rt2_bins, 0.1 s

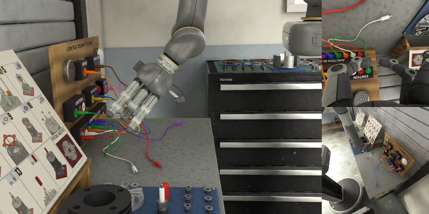R 598 213 142, 62 23 -75, -20 97 13, 17, tips 0 -21 158, 30 124 157, 0 19 160, -30 123 158. Base. Camera 275 1131 411, 22 -94 -24, -97 -22 -3

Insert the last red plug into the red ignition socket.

0 123 129 126 131 129 147 226 128 128 128 128 128 128 128 128 128 128 128 128 128 128 128
